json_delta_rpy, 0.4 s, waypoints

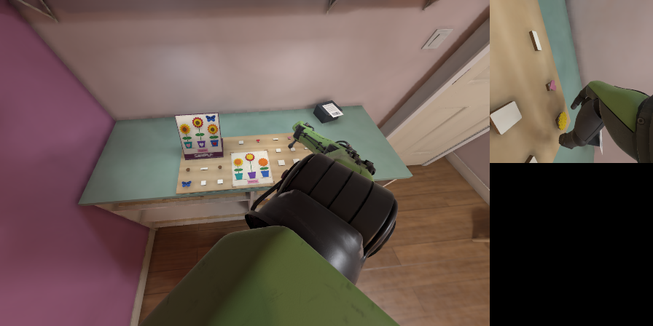R 303 -753 43, -30 -57 -76, 88 -47 1, 37, tips 15 11 124, 15 82 125, 6 44 74, -10 40 66. Base. Head -46 57. Camera 98 -51 756, 37 -39 -84, -72 -69 0

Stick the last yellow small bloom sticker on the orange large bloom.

{"arm": {"position": {"x": -2.0, "y": -6.4, "z": -2.8}, "rotation": {"roll": 0.2, "pitch": -1.2, "yaw": -0.4}, "thumb": {"thumb_x": 0.0, "thumb_y": 0.2, "thumb_z": 0.0}, "index": {"index_x": -0.2, "index_y": 0.7, "index_z": 0.3}, "middle": {"middle_x": 0.0, "middle_y": 0.0, "middle_z": 0.1}, "ring": {"ring_x": 0.0, "ring_y": 0.1, "ring_z": 0.0}}}
